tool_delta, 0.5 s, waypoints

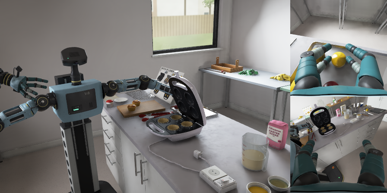R -544 294 1116, 91 41 7, -2 22 -98, 112, tips 19 -66 131, 19 66 131, -19 66 131, -19 -66 131. L 403 659 1841, 69 51 51, 60 0 -80, 32, tips 19 24 131, 19 -24 131, -19 -26 131, -19 27 131. Base. Camera 700, -1 30 95, 100 5 0

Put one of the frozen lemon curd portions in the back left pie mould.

R500500499500500500500 L526501476500500500502t500501500i500499500m500501500r500497500 B500501499
